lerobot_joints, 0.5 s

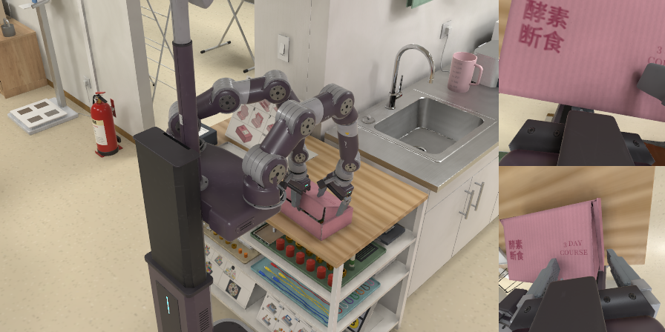R joints 5 46 30 91 46 23 -45, 427 -157 128, -3 28 -96, -7 -96 -28, 92. L joints -37 61 9 100 0 11 35, 367 -44 97, 0 0 -100, -4 -100 0, 0. Torso joints 878. Base. Camera -870 -1142 1393, 56 61 -57, 73 -68 -1
{"right_j1.pos": 4.6, "right_j2.pos": 45.5, "right_j3.pos": 30.2, "right_j4.pos": 90.8, "right_j5.pos": 45.8, "right_j6.pos": 22.7, "right_j7.pos": -44.8, "right_grip.pos": 98, "left_j1.pos": -37.2, "left_j2.pos": 61.0, "left_j3.pos": 8.8, "left_j4.pos": 99.5, "left_j5.pos": 0.0, "left_j6.pos": 10.8, "left_j7.pos": 35.0, "left_grip.pos": 0, "t1.pos": 878.4, "forward.pos": 0.0, "left.pos": 0.0, "turn_left.pos": 0.0}

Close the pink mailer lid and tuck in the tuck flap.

{"right_j1.pos": 4.4, "right_j2.pos": 50.5, "right_j3.pos": 33.7, "right_j4.pos": 85.1, "right_j5.pos": 50.4, "right_j6.pos": 20.6, "right_j7.pos": -49.8, "right_grip.pos": 98, "left_j1.pos": -37.3, "left_j2.pos": 53.4, "left_j3.pos": 11.9, "left_j4.pos": 109.2, "left_j5.pos": -0.5, "left_j6.pos": 5.6, "left_j7.pos": 29.6, "left_grip.pos": 16, "t1.pos": 878.2, "forward.pos": 0.1, "left.pos": 0.1, "turn_left.pos": 0.0}
